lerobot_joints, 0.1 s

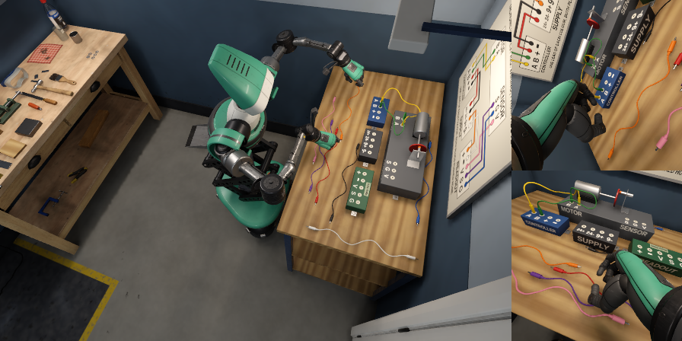R joints 112 33 -98 123 57 -63 110, 455 71 81, -4 45 -89, 100 0 -4, 9, tips 17 30 106, 18 64 108, 6 43 74, -10 40 66, -22 39 59. L joints 102 88 -70 117 79 -72 1, 504 379 173, 13 30 -94, -92 40 0, 9, tips 17 -30 106, 18 -64 108, 7 -43 74, -10 -40 66, -22 -39 60. Torso joints 183. Base. Camera 558 -827 1347, -26 43 -86, 93 34 -11
{"right_j1.pos": 111.6, "right_j2.pos": 33.1, "right_j3.pos": -97.6, "right_j4.pos": 123.4, "right_j5.pos": 56.7, "right_j6.pos": -63.5, "right_j7.pos": 110.5, "right_grip.pos": 9, "right_thumb_x.pos": 17.3, "right_thumb_y.pos": 29.9, "right_thumb_z.pos": 106.3, "right_index_x.pos": 17.7, "right_index_y.pos": 64.2, "right_index_z.pos": 107.7, "right_middle_x.pos": 6.5, "right_middle_y.pos": 43.2, "right_middle_z.pos": 73.7, "right_ring_x.pos": -10.0, "right_ring_y.pos": 40.1, "right_ring_z.pos": 65.8, "right_little_x.pos": -21.6, "right_little_y.pos": 39.2, "right_little_z.pos": 59.3, "left_j1.pos": 101.6, "left_j2.pos": 87.6, "left_j3.pos": -69.5, "left_j4.pos": 117.4, "left_j5.pos": 78.7, "left_j6.pos": -72.5, "left_j7.pos": 1.2, "left_grip.pos": 9, "left_thumb_x.pos": 17.5, "left_thumb_y.pos": -30.1, "left_thumb_z.pos": 106.2, "left_index_x.pos": 17.6, "left_index_y.pos": -64.1, "left_index_z.pos": 107.8, "left_middle_x.pos": 6.7, "left_middle_y.pos": -43.2, "left_middle_z.pos": 73.9, "left_ring_x.pos": -10.2, "left_ring_y.pos": -40.4, "left_ring_z.pos": 66.2, "left_little_x.pos": -21.6, "left_little_y.pos": -38.9, "left_little_z.pos": 59.8, "t1.pos": 182.8, "forward.pos": 0.0, "left.pos": 0.0, "turn_left.pos": 0.0}

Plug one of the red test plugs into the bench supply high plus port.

{"right_j1.pos": 109.2, "right_j2.pos": 24.2, "right_j3.pos": -98.2, "right_j4.pos": 117.1, "right_j5.pos": 53.0, "right_j6.pos": -63.5, "right_j7.pos": 114.2, "right_grip.pos": 9, "right_thumb_x.pos": 17.3, "right_thumb_y.pos": 29.3, "right_thumb_z.pos": 106.4, "right_index_x.pos": 17.0, "right_index_y.pos": 64.2, "right_index_z.pos": 107.6, "right_middle_x.pos": 6.4, "right_middle_y.pos": 43.2, "right_middle_z.pos": 73.8, "right_ring_x.pos": -10.4, "right_ring_y.pos": 40.0, "right_ring_z.pos": 65.7, "right_little_x.pos": -20.9, "right_little_y.pos": 38.9, "right_little_z.pos": 58.6, "left_j1.pos": 103.2, "left_j2.pos": 88.9, "left_j3.pos": -68.0, "left_j4.pos": 116.3, "left_j5.pos": 84.1, "left_j6.pos": -76.3, "left_j7.pos": 6.0, "left_grip.pos": 9, "left_thumb_x.pos": 17.5, "left_thumb_y.pos": -29.4, "left_thumb_z.pos": 106.0, "left_index_x.pos": 17.3, "left_index_y.pos": -64.1, "left_index_z.pos": 107.7, "left_middle_x.pos": 6.6, "left_middle_y.pos": -42.6, "left_middle_z.pos": 73.4, "left_ring_x.pos": -10.2, "left_ring_y.pos": -40.1, "left_ring_z.pos": 65.8, "left_little_x.pos": -21.3, "left_little_y.pos": -38.9, "left_little_z.pos": 59.8, "t1.pos": 181.7, "forward.pos": 0.1, "left.pos": 0.0, "turn_left.pos": 0.0}
